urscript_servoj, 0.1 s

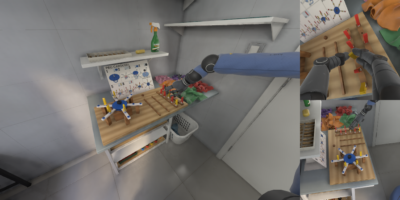R joints 125 63 -122 122 -45 -6 -119, 791 -287 100, 56 33 -76, 5 -93 -37, 12, tips 0 -12 174, 15 15 175, -15 30 178. Torso joints 484. Base. Head -10 35. Camera 141 -22 517, 81 -14 -58, -17 -99 0
servoj([2.1742, 1.1058, -2.1366, 2.1243, -0.7808, -0.1095, -2.0827])
rq_move(235)
set_thumb([0.000, -0.012, 0.174])
set_index([0.015, 0.015, 0.175])
set_middle([-0.015, 0.030, 0.178])
set_torso([0.484])
set_base([0.000, 0.000, 0.0000])
set_head([-0.1714, 0.6100])

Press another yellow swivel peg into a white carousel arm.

servoj([2.1690, 1.1069, -2.1376, 2.1267, -0.7773, -0.1150, -2.0840])
rq_move(255)
set_thumb([0.000, -0.003, 0.170])
set_index([0.015, 0.002, 0.170])
set_head([-0.1689, 0.6110])
